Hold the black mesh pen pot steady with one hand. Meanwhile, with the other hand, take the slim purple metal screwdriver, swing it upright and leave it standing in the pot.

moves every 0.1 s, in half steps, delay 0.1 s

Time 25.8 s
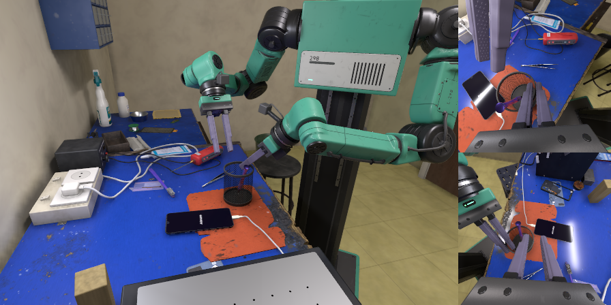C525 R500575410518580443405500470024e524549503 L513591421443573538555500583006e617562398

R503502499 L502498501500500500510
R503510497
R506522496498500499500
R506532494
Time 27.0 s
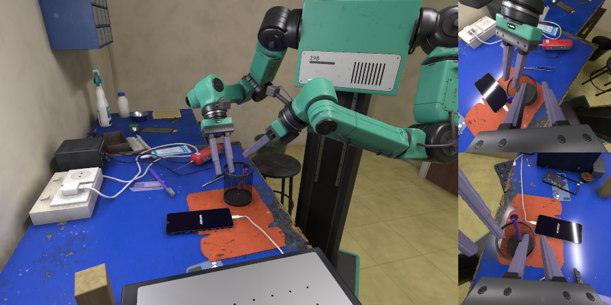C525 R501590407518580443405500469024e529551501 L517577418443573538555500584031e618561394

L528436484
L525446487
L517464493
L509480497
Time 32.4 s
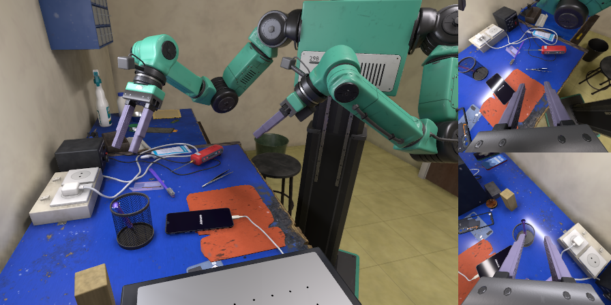C525 R445563386471580447412500547041e497552470 L522563414443573538555500584040e617558389

hold
hold
hold
hold
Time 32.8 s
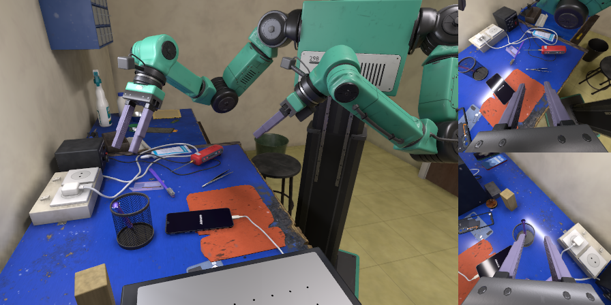C525 R445563386471580447412500547041e497552470 L522563414443573538555500584040e617558389

done
